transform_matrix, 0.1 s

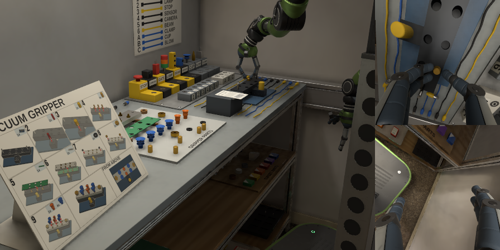R 147 -236 720, 44 -24 -87, 64 -60 49, 126, tips 0 -75 146, 12 74 147, -12 74 147. L 546 -98 941, -8 -3 -100, 89 45 -8, 16, tips 0 17 146, 12 -16 147, -12 -16 147. Base. Camera -642 1526 1440, 65 -67 -35, -71 -70 1
right matrix: 0.634 0.638 0.438 0.147 0.766 -0.596 -0.241 -0.236 0.108 0.488 -0.866 0.720; gripper: 0.126; thumb: 0.000 -0.075 0.146; index: 0.012 0.074 0.147; middle: -0.012 0.074 0.147
left matrix: -0.449 0.890 -0.076 0.546 0.894 0.447 -0.033 -0.098 0.004 -0.083 -0.997 0.941; gripper: 0.016; thumb: 0.000 0.017 0.146; index: 0.012 -0.016 0.147; middle: -0.012 -0.016 0.147
base: 0.000 0.000 0.000

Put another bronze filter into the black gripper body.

right matrix: 0.634 0.638 0.438 0.147 0.766 -0.595 -0.242 -0.236 0.106 0.489 -0.866 0.720
left matrix: -0.525 0.848 -0.074 0.540 0.851 0.523 -0.039 -0.085 0.006 -0.084 -0.996 0.981; gripper: 0.020; thumb: 0.000 0.019 0.146; index: 0.012 -0.018 0.147; middle: -0.012 -0.018 0.147
